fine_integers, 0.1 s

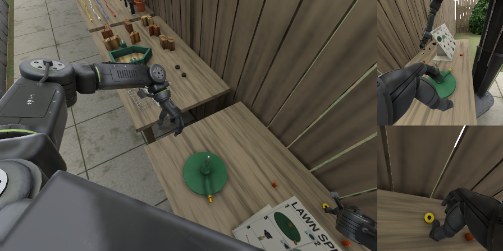R 398 -471 48, 26 11 -96, 39 -92 0, 24, tips 13 14 90, 13 65 91, 5 37 62, -8 34 55, -18 33 50. L 420 208 225, -51 4 -86, 8 100 0, 53, tips 13 -6 105, 20 -72 105, 5 -72 105, -8 -34 55, -18 -33 50. Base. Camera 121 23 770, 52 18 -83, 33 -94 0
39791,-47091,4781,-29938,-6089,-4245,2396,1318,1431,9023,1336,6512,9139,528,3661,6224,-831,3372,5534,-1751,3290,4979,41973,20787,22501,-984,-25996,-283,5324,1322,-621,10483,1963,-7223,10537,540,-7188,10546,-834,-3418,5533,-1799,-3296,4989,0,0,0

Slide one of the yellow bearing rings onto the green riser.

40069,-47067,3354,-29955,-6024,-4240,2408,1380,1435,9003,1337,6498,9150,490,3698,6238,-836,3348,5513,-1807,3291,5047,41972,20781,22501,-990,-25992,-260,5336,1378,-606,10481,1959,-7317,10537,545,-7183,10550,-836,-3420,5548,-1739,-3317,4987,1,14,4
